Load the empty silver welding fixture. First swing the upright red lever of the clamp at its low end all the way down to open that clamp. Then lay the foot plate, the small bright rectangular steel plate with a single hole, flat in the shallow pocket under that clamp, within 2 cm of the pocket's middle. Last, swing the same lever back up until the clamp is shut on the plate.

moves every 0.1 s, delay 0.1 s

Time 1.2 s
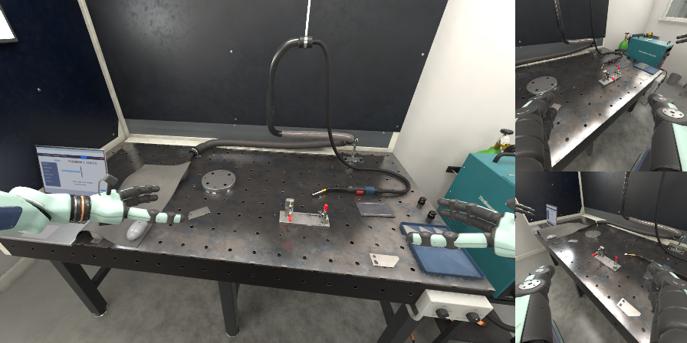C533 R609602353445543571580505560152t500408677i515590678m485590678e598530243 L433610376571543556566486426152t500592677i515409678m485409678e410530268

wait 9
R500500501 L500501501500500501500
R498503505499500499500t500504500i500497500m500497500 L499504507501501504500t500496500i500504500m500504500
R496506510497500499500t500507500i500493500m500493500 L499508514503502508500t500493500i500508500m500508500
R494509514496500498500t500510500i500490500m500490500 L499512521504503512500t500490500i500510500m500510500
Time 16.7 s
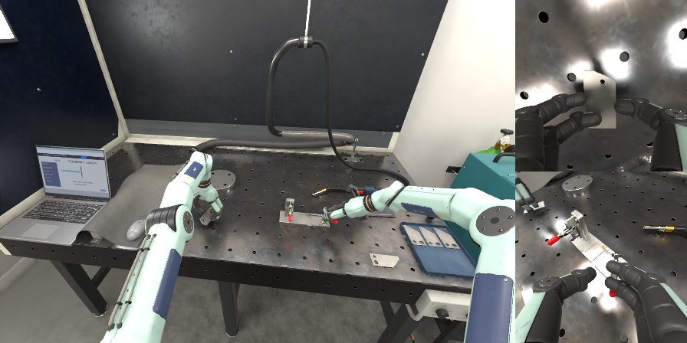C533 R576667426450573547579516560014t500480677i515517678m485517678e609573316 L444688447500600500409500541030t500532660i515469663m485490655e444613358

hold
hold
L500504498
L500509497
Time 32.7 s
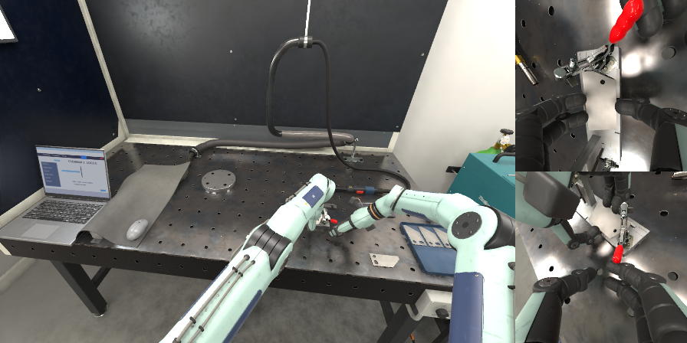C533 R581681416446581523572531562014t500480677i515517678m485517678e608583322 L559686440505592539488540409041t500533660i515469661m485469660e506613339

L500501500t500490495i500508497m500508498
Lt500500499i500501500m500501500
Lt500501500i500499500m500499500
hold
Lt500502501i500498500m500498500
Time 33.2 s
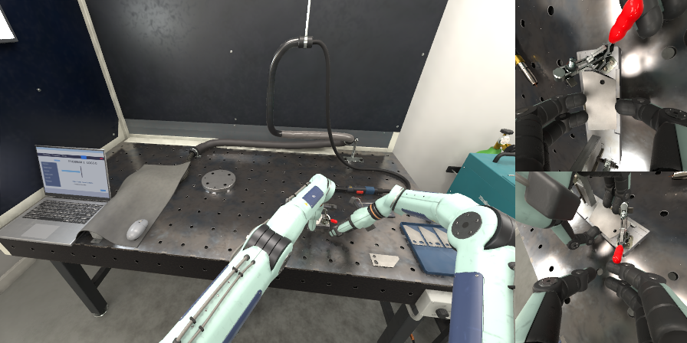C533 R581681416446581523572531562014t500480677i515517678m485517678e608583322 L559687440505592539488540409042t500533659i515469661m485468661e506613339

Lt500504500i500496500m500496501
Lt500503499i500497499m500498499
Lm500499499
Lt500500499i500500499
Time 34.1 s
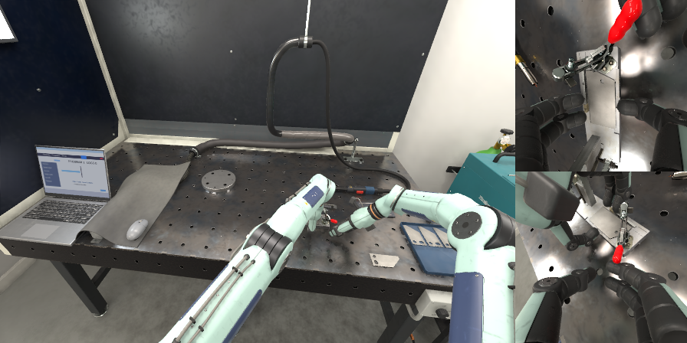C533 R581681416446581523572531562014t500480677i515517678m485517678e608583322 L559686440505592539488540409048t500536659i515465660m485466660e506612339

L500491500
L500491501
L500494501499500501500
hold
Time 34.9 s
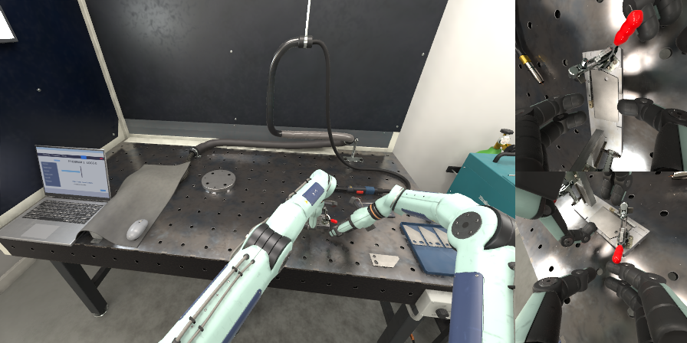C533 R581681416446581523572531562014t500480677i515517678m485517678e608583323 L559682440505592539488539409048t500536659i515465660m485466660e506612339

Lm500507504
L500499500
Lm500507503
Lm500508503
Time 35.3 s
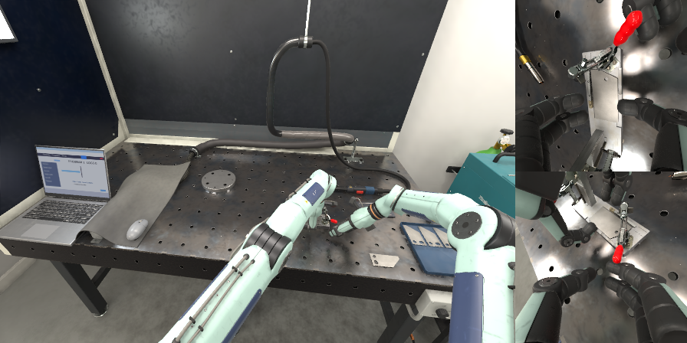C533 R581681416446581523572531562014t500480677i515517678m485517678e608583322 L559682440505592539488539409046t500536659i515465660m485470663e506612339

Lm500508503
L500500500m500508503
Lm500505503
Lm500501503
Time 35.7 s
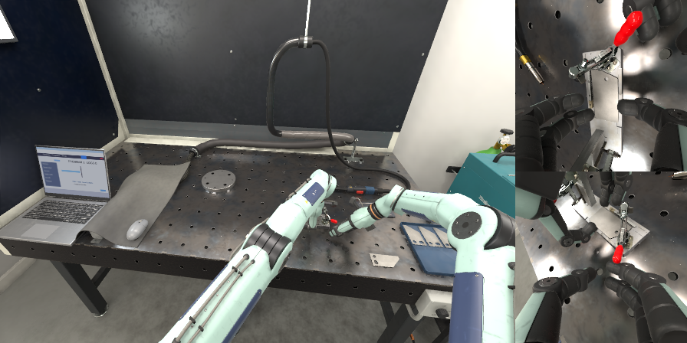C533 R581681416446581523572531562014t500480677i515517678m485517678e608583322 L559682440505592539488539409042t500536659i515465660m485479667e506612339

Lm500498504
Lm500496504
Lm500496504
Lm500496504
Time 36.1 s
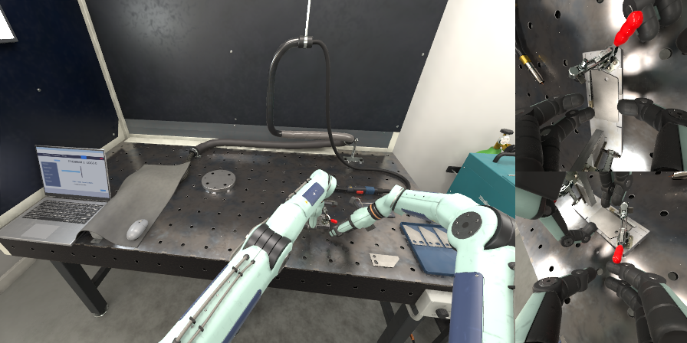C533 R581681416446581523572531562014t500480677i515517678m485517678e608583322 L559682440505592539488539409042t500536659i515465660m485477672e506613339

Lm500496504
L501500501499499497500m500495504
R500499500 L503500504498498492500m500496503
R500498501 L505500507497498487500
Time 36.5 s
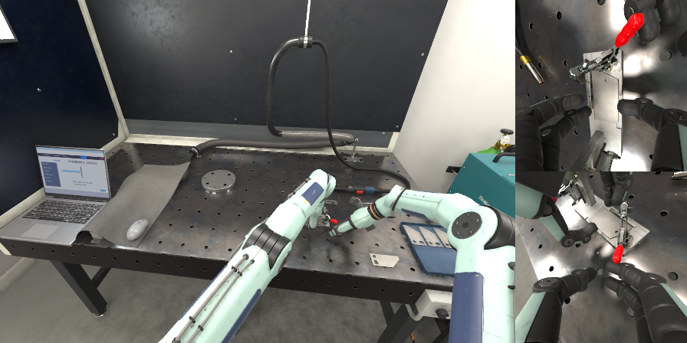C533 R581681416446581523572531562014t500480677i515517678m485517678e607583322 L560683441509592538492539408046t500536659i515465660m485471678e505613340

L506501507497498484500
R500498500 L507501508496497482500
L508501508495497482500
R500498500 L507502508495497482500
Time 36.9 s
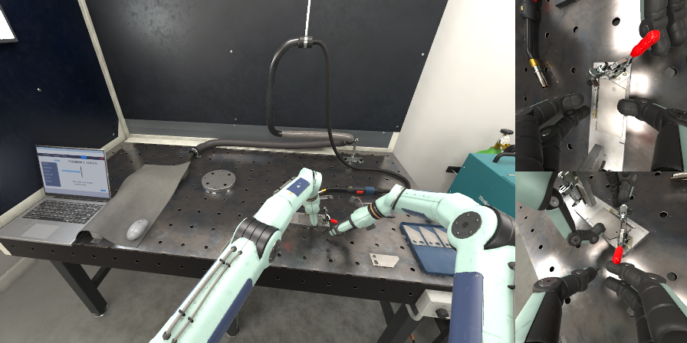C533 R581680416446581523572531562014t500480677i515517678m485517678e607582322 L563683444529590533504534406046t500536659i515465660m485470678e498611344

L507502508495497482500
R499495501 L506503507496498485500
R498491503499500499500 L504508505497499490500
R497487505497500498500 L502510502498499494500
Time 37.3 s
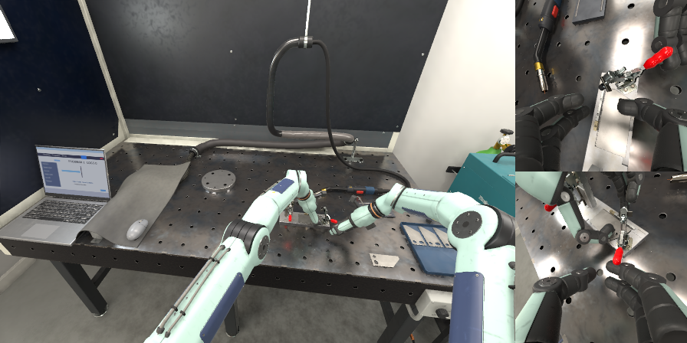C533 R581679417446581523573531561014t500480677i515517678m485517678e607582322 L566685446546584529513526404046t500536659i515465660m485470678e493617348

R496484506496500498500 L501510500
R495484508496500498500 L500509499
R494484510495500497500 L500513499
R494486512495500497500 L499516500
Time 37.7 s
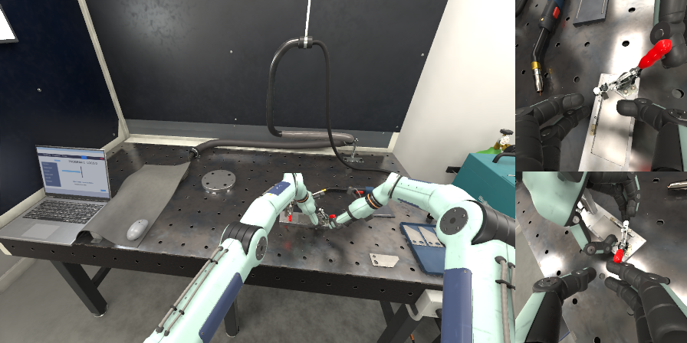C533 R579672420449584518574532559014t500480677i515518678m485517678e601582326 L567686446548583529515525404044t500534656i515465660m485470678e492617349

R493487513495500497500 L499518500
R493491513496500498500 L499519500
R494493512497500498500 L498520501m500500499
R496496509498500499500
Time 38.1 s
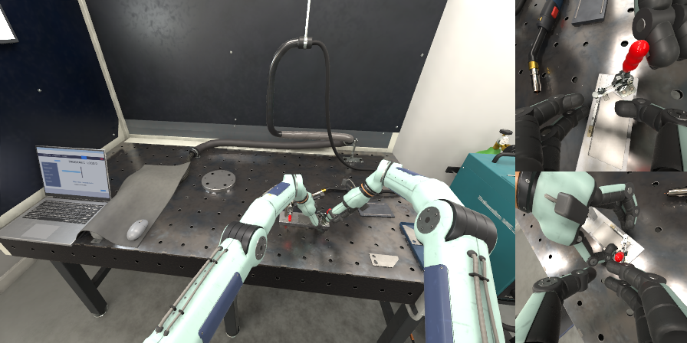C533 R577667425452587513575533557014t500480677i515518678m485517678e595586331 L567687446549583528515524404042t500531654i515465660m485468678e492618349

L498520502m500502499
Lm500503499
L498519502m500505499
Lm500506499
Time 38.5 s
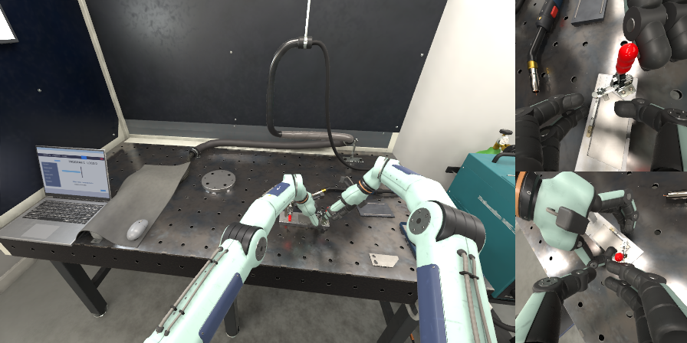C533 R576667425452587512575533557014t500480677i515517678m485517678e593587332 L567687446549583528516523404041t500531654i515465660m485468678e492618349

Lm500507499
Lm500508499
Lm500509499
R500501502 Lm500509499
R500502503 Lm500510499
hold
Lm500509497
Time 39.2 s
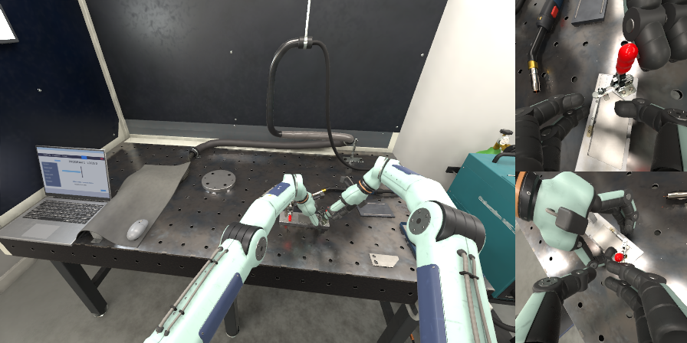C533 R576667426452587513575533557014t500480677i515517678m485517678e593587332 L567687446549583528516523404041t500531654i515465660m485470679e492618349

hold
Lm500507496
R500501502 L498520501m500506496
R499501503499500500500 L498523500
R497501506i500501500 L498525499m500507498
R496501508 L499526497m500508499
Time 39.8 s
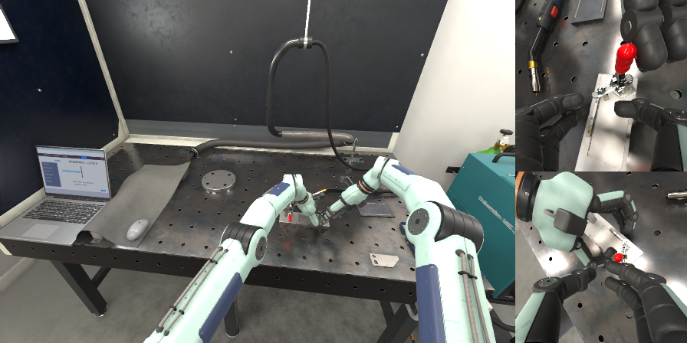C533 R576667426452587512575534557014t500480677i515517678m485517678e593588333 L567687446549583528515523404041t500530653i515465660m485468677e492618349

R496502509i500501500 L499526495m500510499
R495502510 L500526493m500513500
R493502511i500504501 L501526492m500513499
R491501511i500507502 L501526492m500516498
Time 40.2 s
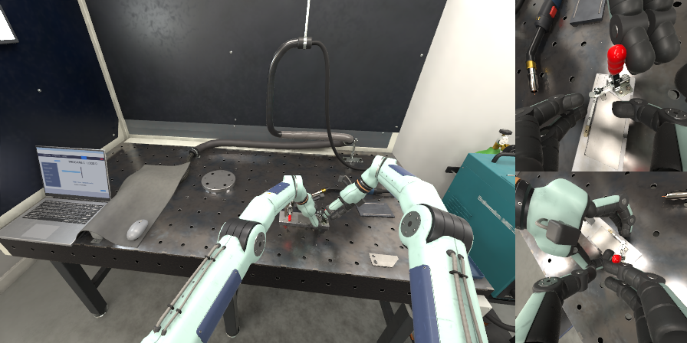C533 R576667428452587512576534556012t500480677i515512676m485517678e591593335 L567688445548583529516524404040t500527652i515465660m485464680e491612349

R490501512i500509503 L501526492m500519496
R489500512501498500500i500511504 L502526491m500519496
R489500512i500513505 L503526490m500520496
R489501511i500514506 L504526489
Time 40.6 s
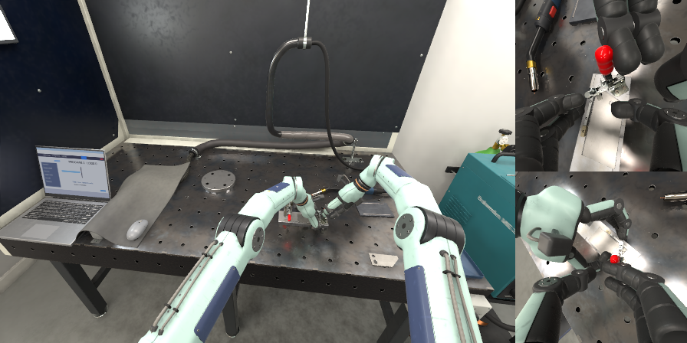C533 R575668430453588512576533556011t500480677i515511675m485517678e590595337 L566688444548583530516525405041t500525651i515465660m485458681e490609349

R489501511i500515506 L504525489
R489502510i500517507 L505525489
R489502510i500518507 L506525489
Ri500520507
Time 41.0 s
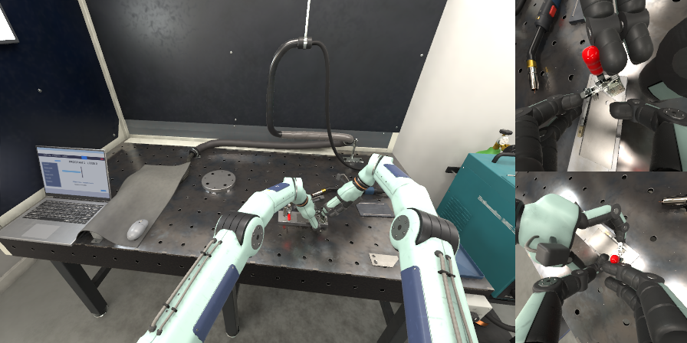C533 R575667432453588513576533556011t500480677i515511675m485517678e589596337 L566688444548582530516526405042t500524650i515464660m485455681e490608349

Ri500521507
Ri500522507
Ri500520506
R492504505i500521506 L504524491
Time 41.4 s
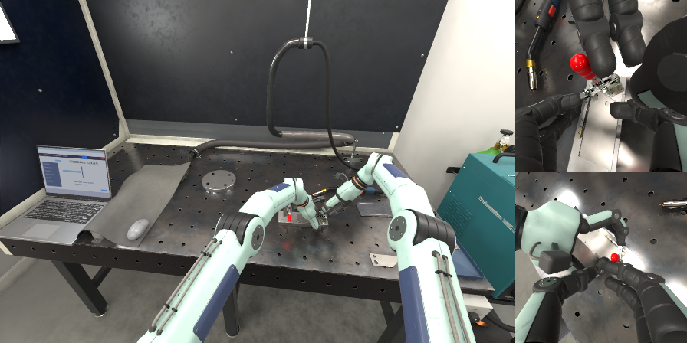C533 R574667432453587513576533556013t500480677i515514677m485517678e589598338 L567688443548582530516526405043t500524650i515463660m485455681e490608349

Ri500522506
Ri500522506
R494504503t500497500i500526505m500504500 L504522493t500506505i500501500m500513499
R497503499t500494500i500531505m500507500 L504520497t500501500i500501500m500501500
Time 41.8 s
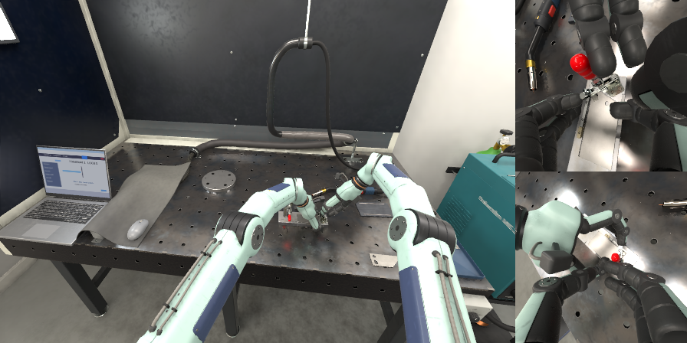C533 R574667432453587513576533556013t500480677i515515677m485517678e589597338 L567688443548582530516526405043t500524650i515463660m485455681e490608349

R500503496t500491500i500536503m500510500 L503516502t500501500i500500501m500501500
R504502495t500489500i500537501m500511500 L500509508t500502503m500501500
R506499493t500489500i500531498m500512500 L498502511t500502503m500502500
R508496488t500492500i500496498 L499495512t500501503i500501500
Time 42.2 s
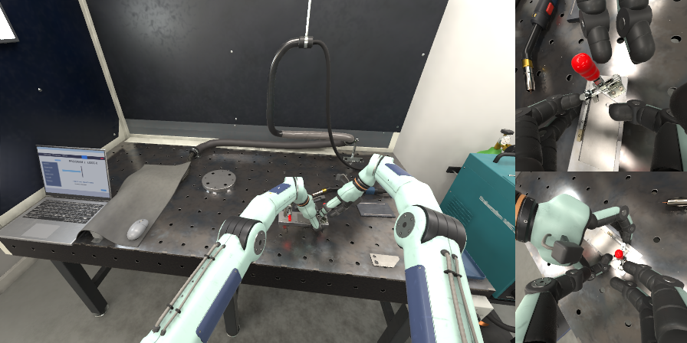C533 R574667429452587512575533557052t500468677i515555680m485530678e591591334 L567689444548583528515524404043t500524648i515463661m485454681e491615348

R509494485i500483498 L500488509t500501503m500502499
R510490484t500498500i500480499 L501480504t500502503m500502497
R509487483i500489499 L500472499t500508506m500502495
R508485483 L498471495t500510507i500501500m500501493
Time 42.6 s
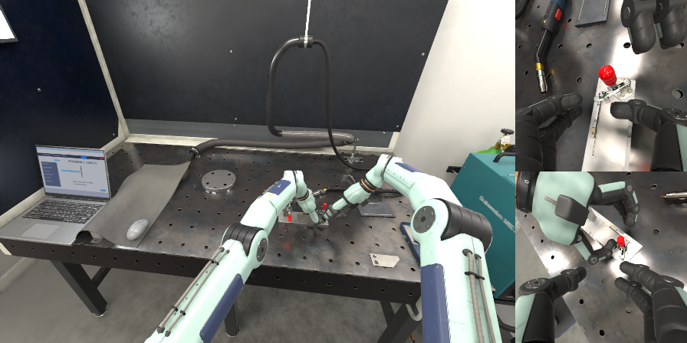C533 R578663423452587512575533557051t500463677i515539678m485535678e594585330 L567683446548583529515525404043t500525651i515463661m485456679e492619348

R508485483 L497469492t500509507m500501494
R508485484 L497468486t500506504m500501494
R508485484 L496466481t500503502i500501500m500502495
R508485484 L495466480m500502495
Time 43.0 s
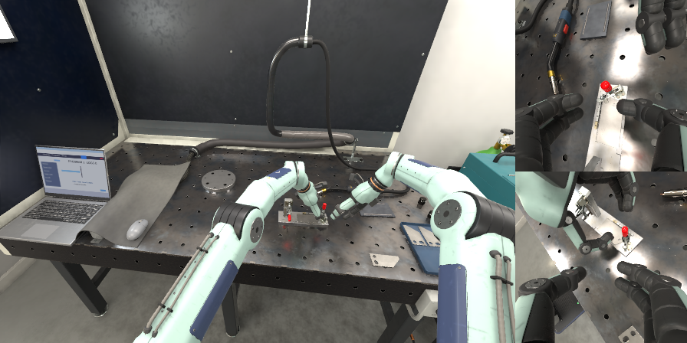C533 R582656415452587512575533557050t500463677i515536678m485535678e598573323 L566668441548583529515525404052t500536659i515464661m485459670e488593345

R508486485 L495469481m500502496
R507489488 L496474484m500502496
R506491490 L497479487m500502496
R504495494 L498487492t500500501m500502496
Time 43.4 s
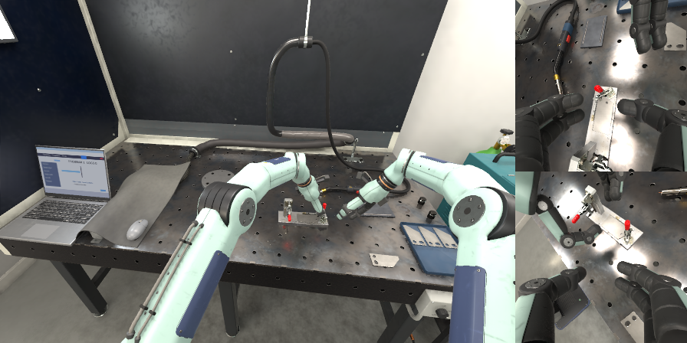C533 R585651410452587512575533557050t500463677i515536678m485535678e600568318 L564656434548583529515525404051t500537659i515464661m485463665e484578340

R502497498 L499495497m500502496
hold
hold
hold
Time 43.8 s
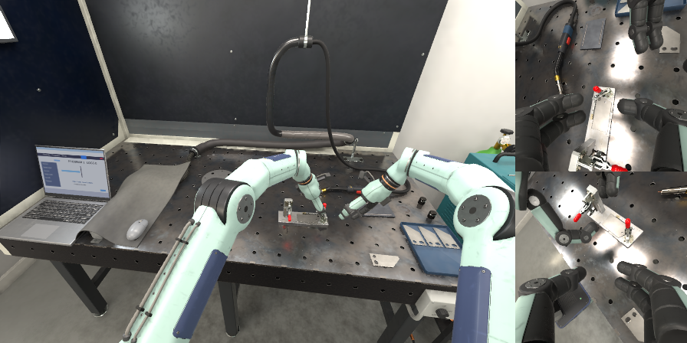C533 R585651409452587512575533557050t500463677i515536678m485535678e600567317 L564655433548583529515525404050t500537660i515464661m485465661e484577340

hold
hold
R500500499 L500500500
hold
hold
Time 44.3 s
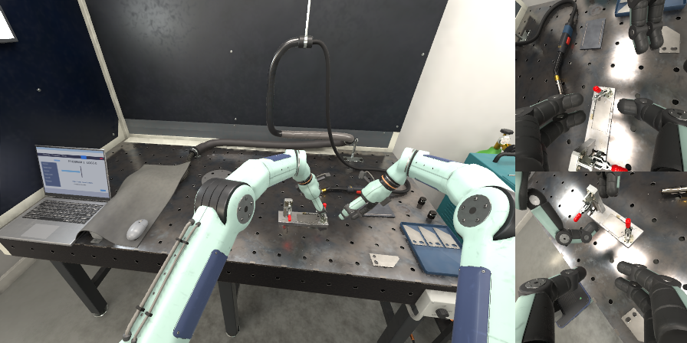C533 R585651409452587512575533557050t500463677i515536678m485535678e600567317 L564655433548583529515525404050t500537660i515464661m485465661e484577340

hold
hold
hold
hold
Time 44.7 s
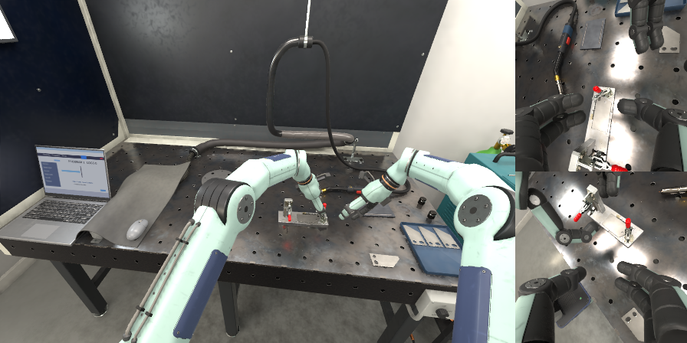C533 R585651409452587512575533557050t500463677i515536678m485535678e600567317 L564655433548583529515525404050t500537660i515464661m485465661e484577340

hold
hold
hold
hold
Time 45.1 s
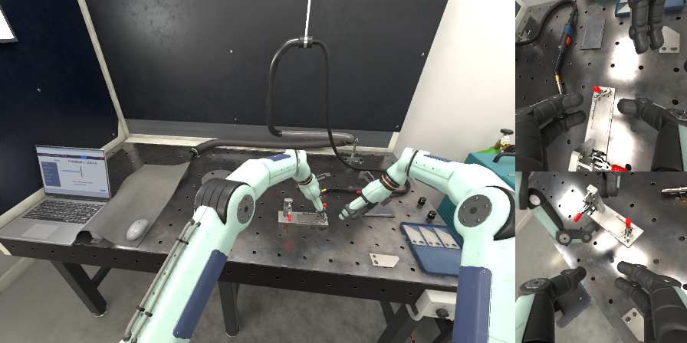C533 R585651409452587512575533557050t500463677i515536678m485535678e600567317 L564655433548583529515525404050t500537660i515464661m485465661e484577340

done
